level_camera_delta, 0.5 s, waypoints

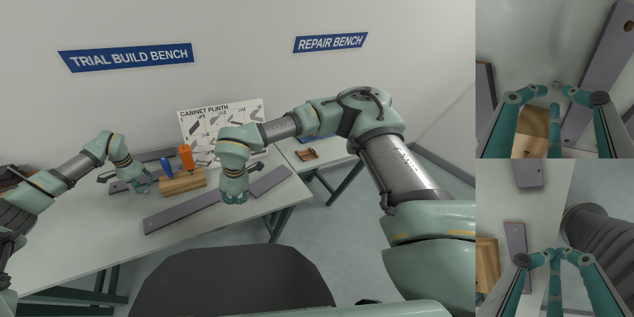R -9 472 274, 0 100 1, 1 1 -100, 0, tips 0 -7 146, 7 4 147, -6 5 147. L -409 568 392, 0 100 0, -92 0 39, 27, tips 0 22 147, 19 -11 147, -19 -11 147. Base. Camera 622, 0 71 70, 100 0 0

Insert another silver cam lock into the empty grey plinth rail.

R500500500500500500500t500503499i495498498m506497497 L498541502500500500501t500500500i501500500m500500500 B500500500
